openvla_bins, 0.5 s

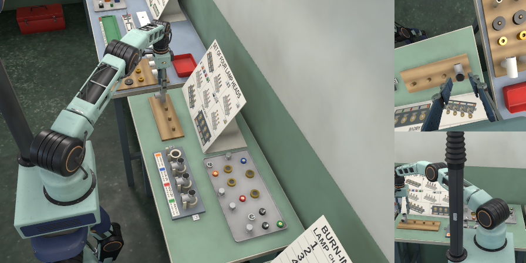R -156 -211 1656, -4 69 73, -29 -70 65, 48. Base. Camera 1182, 4 -68 -73

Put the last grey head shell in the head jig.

127 143 143 128 128 128 88 128 128 128
